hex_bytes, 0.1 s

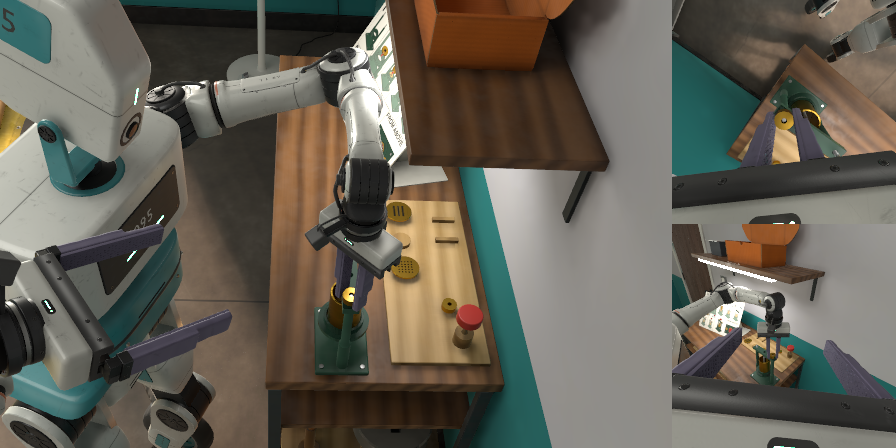R -123 619 487, 74 27 62, 63 7 -78, 128. L 89 933 712, 0 100 0, -73 0 69, 27. Base. Camera 1154, 5 73 68, 100 -7 0

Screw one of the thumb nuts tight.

8008008008008008000008008008007FE801A73FFA800800800
